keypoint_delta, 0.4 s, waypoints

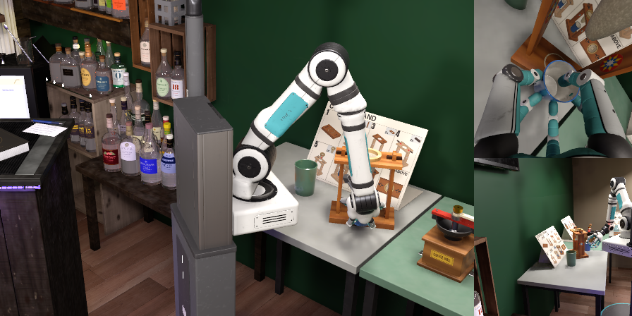R 413 1022 1732, 17 61 77, 89 25 -39, 56, tips 0 -40 147, 26 -8 144, 22 32 147, -17 24 144, -28 -8 144. Base. Camera 1110, 0 43 90, 100 -1 0

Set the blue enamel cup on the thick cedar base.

R504501515513504494487497505t500508498i500500500m496489497r500499500l500500500 B500500500
